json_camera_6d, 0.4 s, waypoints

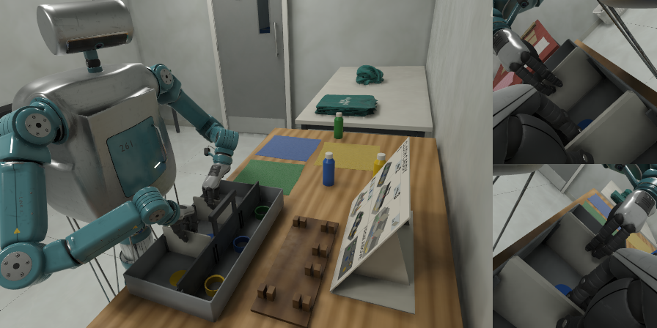R -172 209 952, 11 85 51, 42 -50 75, 0, tips 15 38 124, 22 52 126, 4 54 125. L -105 136 1087, 8 92 39, 40 -39 83, 0, tips 16 -39 124, 21 -54 125, 4 -54 125. Base. Camera 678, -9 -89 -45
{"right": {"position": [-0.172, 0.209, 0.952], "rotation": [-0.900, -0.132, 0.416, 0.423, -0.502, 0.754], "gripper": 0.000, "thumb": [0.015, 0.038, 0.124], "index": [0.022, 0.052, 0.126], "middle": [0.004, 0.054, 0.125]}, "left": {"position": [-0.105, 0.136, 1.087], "rotation": [-0.914, -0.089, 0.396, 0.398, -0.388, 0.831], "gripper": 0.000, "thumb": [0.016, -0.039, 0.124], "index": [0.021, -0.054, 0.125], "middle": [0.004, -0.054, 0.125]}, "base": [0.000, 0.000, 0.000]}

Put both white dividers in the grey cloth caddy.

{"right": {"position": [-0.172, 0.210, 0.952], "rotation": [-0.900, -0.132, 0.416, 0.422, -0.502, 0.754], "gripper": 0.006, "thumb": [0.015, 0.035, 0.125], "index": [0.021, 0.056, 0.126], "middle": [0.004, 0.057, 0.125]}, "left": {"position": [-0.105, 0.138, 1.088], "rotation": [-0.915, -0.089, 0.395, 0.396, -0.390, 0.831], "gripper": 0.005, "thumb": [0.017, -0.036, 0.124], "index": [0.023, -0.056, 0.125], "middle": [0.004, -0.057, 0.125]}, "base": [0.000, 0.000, 0.000]}
